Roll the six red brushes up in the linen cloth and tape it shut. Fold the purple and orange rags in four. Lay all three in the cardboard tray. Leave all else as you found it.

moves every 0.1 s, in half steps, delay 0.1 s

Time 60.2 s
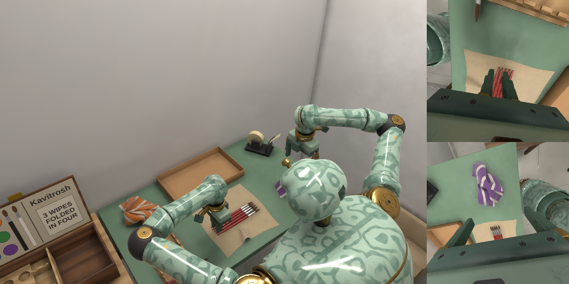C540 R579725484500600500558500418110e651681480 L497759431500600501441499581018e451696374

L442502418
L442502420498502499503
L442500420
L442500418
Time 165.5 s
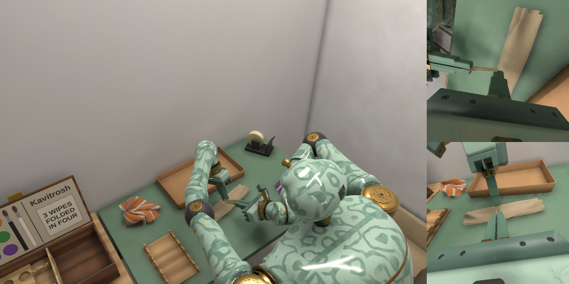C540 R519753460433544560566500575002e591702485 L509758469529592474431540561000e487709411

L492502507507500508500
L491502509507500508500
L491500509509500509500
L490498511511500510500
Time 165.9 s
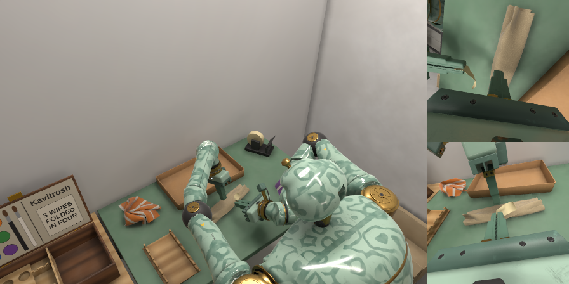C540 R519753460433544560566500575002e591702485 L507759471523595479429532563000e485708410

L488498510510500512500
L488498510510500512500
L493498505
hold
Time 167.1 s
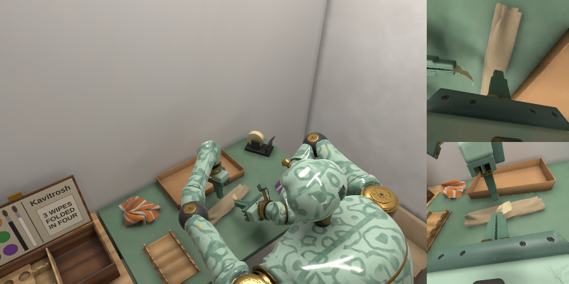C540 R519752460433544560569508571002e592704485 L503759473516598486427521565000e483708409

R498496499481512519500 L488498489
R500496500481514519500 L489498490
R499498502482514518500 L489498490
R497498501480512517500 L489498490
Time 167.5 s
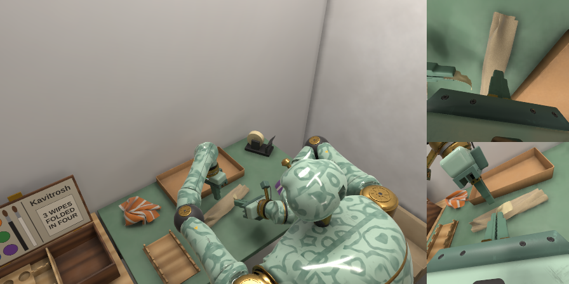C540 R518752461433544560574528562002e594708485 L501759471516598486427521565000e479708407

R498496499479512518500 L488500489
R500496500481512519500 L488500489
R499496502482512518500e506514501 L489498490
R499496502480514517500 L489498490
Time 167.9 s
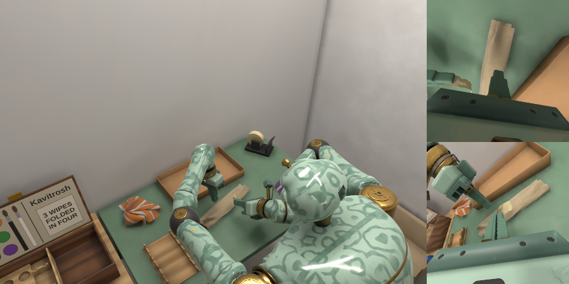C540 R518751461433544560574546549002e597712486 L498759469516598486427521565000e476709405

R497496501479514518500 L487498491
R497496501481512519500 L489498490
R497496501482512518500 L490498488
R496498503482514518500 L490500488502500501500
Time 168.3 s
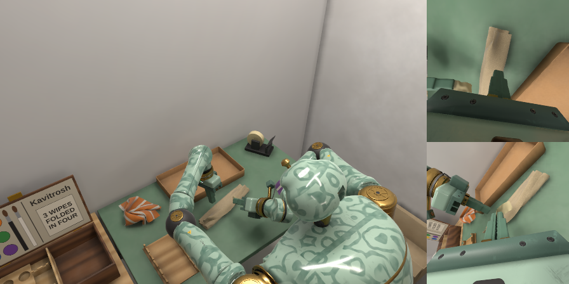C540 R517751462433544559571562534002e598716486 L496759467516598486427521565000e473709403

R495498504482514518500 L488500489
R495498504482512518500e507510499 L488500489
R495498504479512518500 L490500488
R494498503479512518500 L489500487501500503500
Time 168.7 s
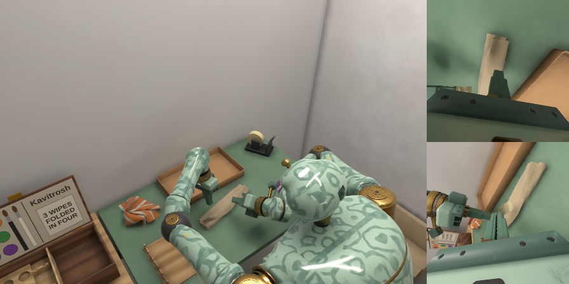C540 R516751463433544560564575516002e599720485 L493759464515598487427520565000e471709400

R493500505482512518500 L489502487
R493500505482514518500 L490500488
R495498504480514517500 L489500487
R494498503479512518500 L489500487502500501500
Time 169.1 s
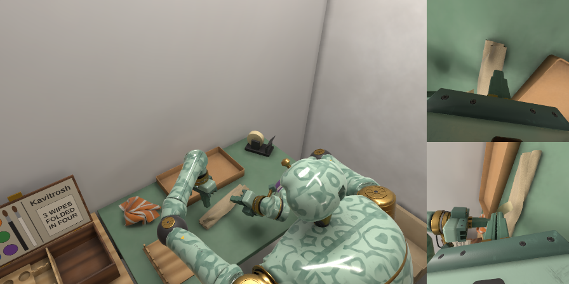C540 R514751464433544560554584498002e600724484 L490759462514598487427519565000e468710398

R494500503481512519500 L489502487
R495498506482512518500 L490500488
R495498506482512518500e502510496 L490500488
R493498505481514519500e502510496 L489500487501498503500
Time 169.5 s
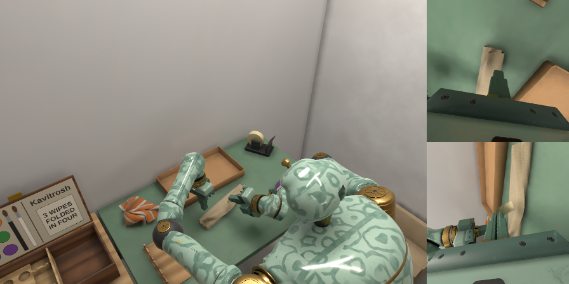C540 R513751466433544560541589481002e602727483 L488760459514598488427518566000e465710395

R494498503482512518500 L490502488
R497498501488506510500 L495500493
L497500496
hold
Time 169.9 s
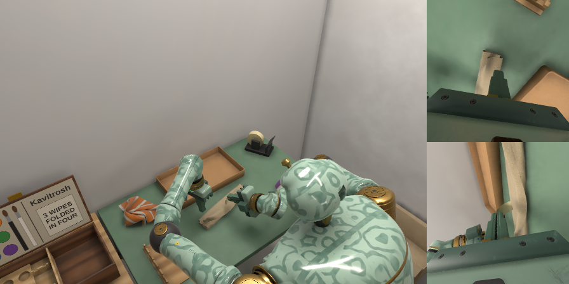C540 R512751466433544559533590471002e602729483 L486760458513598488426517565000e463710393

hold
hold
R495502504
R488504510
R486504510
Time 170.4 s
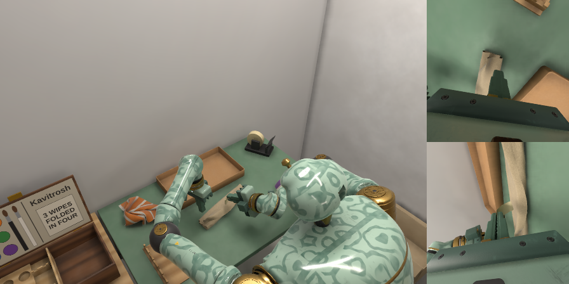C540 R511751467433544559533590471002e602729483 L486760458513598488426517565000e463710393

R486504509
R486504509
R490504506
R496506503
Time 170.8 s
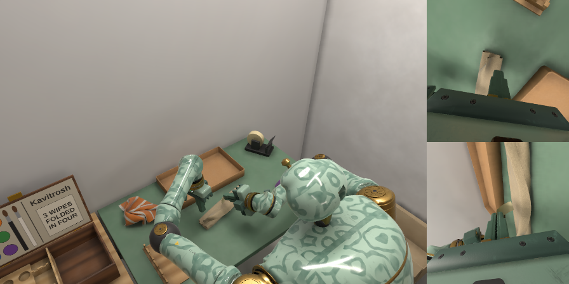C540 R508753469433544560533590471002e601728483 L486760458513598488426517565000e463710393

R501508498
R505506494
R512504490
R513504489
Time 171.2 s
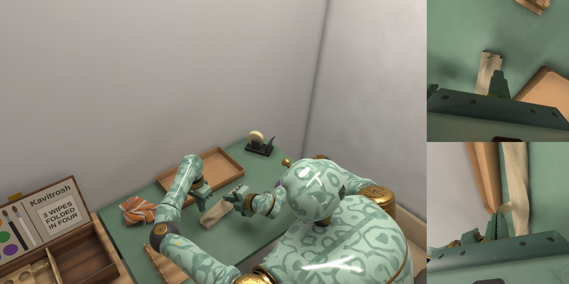C540 R509754468433544559533590471002e601730482 L486760458513598488426517565000e463710393

R512504490
R510504489500502500500
R510504489
R510506489
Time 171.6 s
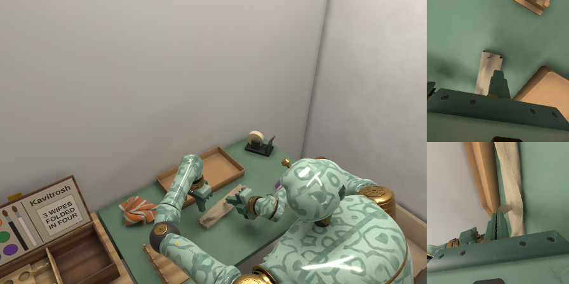C540 R511755466433544560533590471002e602732482 L486760458513598488426517565000e463710393

R512506490
R512506490e502502501
R509506491
R505502494
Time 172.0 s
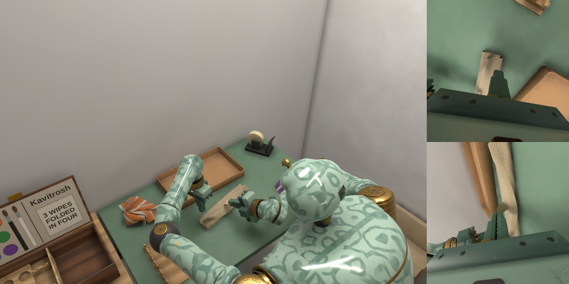C540 R513757464433544560533590471002e602733482 L486760458513598488426517565000e463710393

hold
hold
hold
R501502498 L510500507
R505504496 L518498514
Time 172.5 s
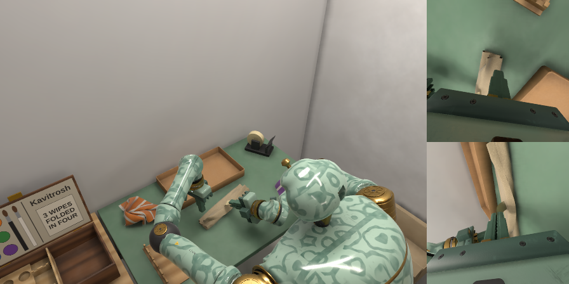C540 R514757464433544560533590471002e603733481 L487760458513598488426517565000e464710394

R506506497498500499500 L521498516502500501500
R505506496 L522498514
R505506494 L519500515502500501500
R505506494498500499500 L519500515
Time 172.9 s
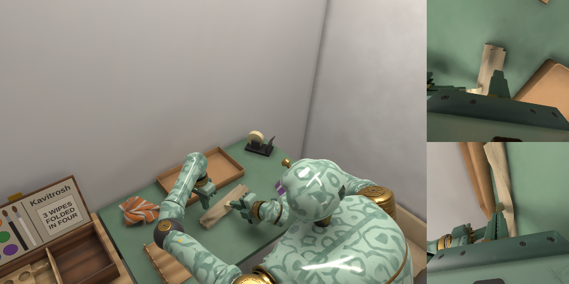C540 R514758463433545560533589470002e603734481 L491760461513599489426517565000e467710397

R505506496 L524500515501500503500
R505504496 L527498514503500504500
R505504496499500497500 L528500512
R505506496 L528500512504500502500
